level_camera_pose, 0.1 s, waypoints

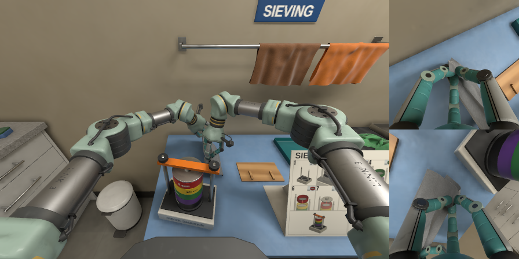R 61 463 437, -17 97 -19, -98 -18 -2, 3, tips 0 -13 143, 6 0 148, -8 -1 147. L 56 462 615, 46 77 44, 88 -47 -8, 0, tips 0 11 145, 5 -3 144, -6 -4 144. Base. Head 0 36. Camera 1386, 0 59 81, 100 0 0
R515616359483597481402482498003t500500500i500500500m500500500 L514615404546577544588453492000t500500500i500500500m500500500 B500500500 E500500

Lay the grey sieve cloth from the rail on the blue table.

R502621359482596481402481498009t500505498i479491486m519494488 L501621403547576546587452490000t500491495i490506493m510506494 E500499
